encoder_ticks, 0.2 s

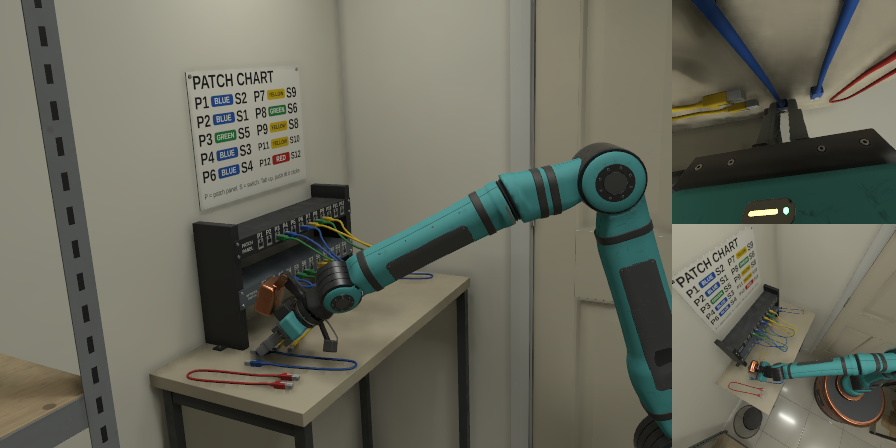R joints -32 11 105 -32 16 38, 791 418 21, 72 28 -64, -36 93 0, 13. Camera -175 1374 599, 60 -76 -23, -79 -61 -6
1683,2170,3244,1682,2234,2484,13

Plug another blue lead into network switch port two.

1681,2153,3208,1739,2280,2426,0
